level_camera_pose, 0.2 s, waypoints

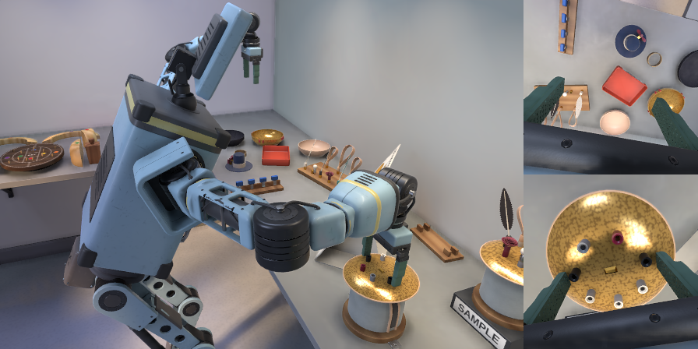R 286 603 753, -1 100 -1, -35 1 94, 107. L -40 352 1612, 0 100 0, -34 0 94, 110. Base. Camera 774, 0 44 90, 100 -1 0
R572651438499600499465501594107 L490588653500600500466500594110 B500500500

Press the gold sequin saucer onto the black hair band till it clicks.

R572652438
